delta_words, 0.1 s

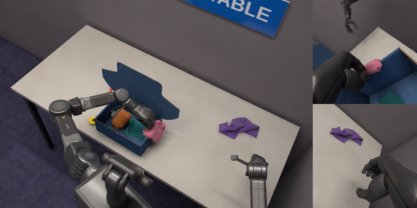R 490 1320 605, 0 100 0, 53 0 85, 40, tips 15 19 124, 21 74 125, 4 74 125, -12 75 122, -28 77 110. L 14 1372 858, 33 94 -13, -80 34 50, 0, tips 16 -46 121, 16 -60 125, 4 -54 124, -13 -51 122, -28 -54 109. Base. Camera 2297, 3 81 59, 100 -4 0

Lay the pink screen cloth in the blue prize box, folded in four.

R right 0 tipaway 0t500500500i500500500m500500500r500500500l500500500 L left 8 up 2 away 5 tipaway 0t504472484i503521491m501507497l500500500 B500500500
